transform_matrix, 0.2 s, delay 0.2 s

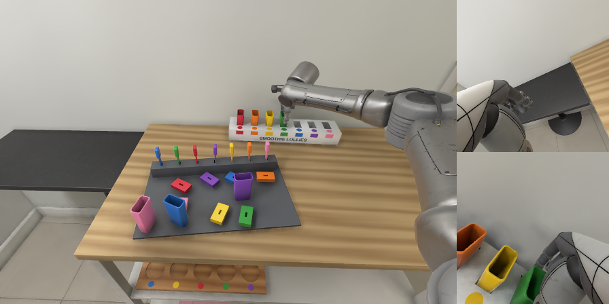R 815 -492 890, -1 1 -100, 92 -39 -1, 34, tips 13 15 134, 16 82 135, 7 48 68, -11 47 60. L 561 353 1128, 0 0 -100, -100 0 0, 104, tips 9 10 133, 25 -112 135, 7 -113 135, -11 -113 131. Base. Head -18 39. Camera 137 -27 1349, 73 -24 -63, -31 -95 0
right matrix: 0.391 0.920 -0.007 0.815 0.920 -0.391 0.010 -0.492 0.006 -0.010 -1.000 0.890; gripper: 0.034; thumb: 0.013 0.015 0.134; index: 0.016 0.082 0.135; middle: 0.007 0.048 0.068; ring: -0.011 0.047 0.060
left matrix: 0.000 -1.000 -0.002 0.561 -1.000 0.000 0.001 0.353 -0.001 0.002 -1.000 1.128; gripper: 0.104; thumb: 0.009 0.010 0.133; index: 0.025 -0.112 0.135; middle: 0.007 -0.113 0.135; ring: -0.011 -0.113 0.131
base: 0.000 0.000 0.000
head: -0.319 0.683

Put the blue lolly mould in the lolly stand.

right matrix: 0.391 0.920 -0.006 0.814 0.920 -0.391 0.010 -0.492 0.006 -0.010 -1.000 0.897; gripper: 0.046; thumb: 0.012 0.007 0.134; index: 0.017 0.094 0.135; middle: 0.007 0.047 0.074; ring: -0.011 0.044 0.067
left matrix: 0.000 -1.000 -0.001 0.561 -1.000 0.000 0.001 0.353 -0.001 0.001 -1.000 1.128
head: -0.316 0.684
